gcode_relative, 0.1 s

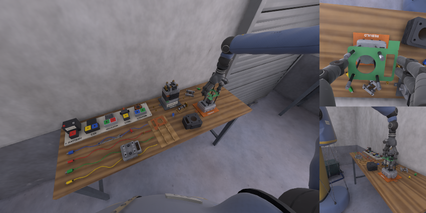R 820 -459 184, -3 2 -100, -36 93 3, 110, tips 0 -68 177, 15 64 178, -15 64 178. Base. Head -4 47. Camera 137 -12 807, 67 -4 -74, -6 -100 0

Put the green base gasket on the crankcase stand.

G91 G1 X-0.3 Y-0.6 Z-12.7 A0.0 B0.0 C0.0 S95.1
